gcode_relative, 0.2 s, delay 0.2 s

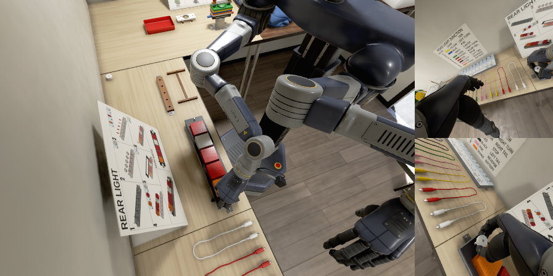R 507 206 70, 0 0 -100, 98 20 0, 20, tips 14 29 124, 24 62 125, 6 65 126, -10 43 56, -22 42 51. L 401 439 299, 0 0 -100, -100 0 0, 96, tips 15 12 123, 21 -106 124, 4 -106 125, -13 -107 122, -28 -104 102. Base. Camera 693 272 792, -33 -36 -87, -79 61 4

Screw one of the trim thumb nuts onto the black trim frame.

T1 G91 G1 X-0.1 Y0.0 Z-1.2 A0.0 B0.0 C0.0 S4.7
T2 G91 G1 X-0.3 Y0.0 Z0.1
